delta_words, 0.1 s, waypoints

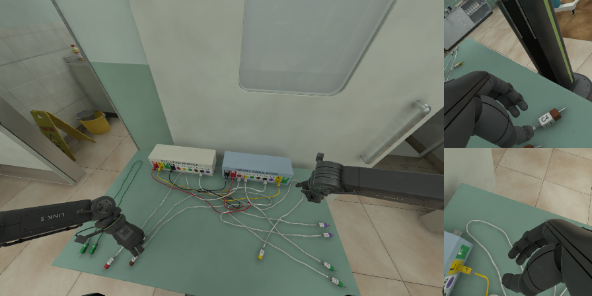R 312 522 298, -35 80 49, 84 50 -22, 19, tips 13 23 104, 20 55 106, 5 55 105, -8 34 55, -18 33 50. L -320 641 116, -7 99 -14, -90 0 43, 19, tips 12 -23 104, 20 -55 105, 5 -55 105, -8 -34 55, -18 -32 50. Base. Camera 695, 0 71 70, 100 0 0

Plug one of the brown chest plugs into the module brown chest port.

R down 1 tipaway 0 open 1t499499500i500500500m500501500r500500499l500500498 L left 6 down 17 near 17 open 1t500500500i500500500m500500501r500500499l500500500 B500500500
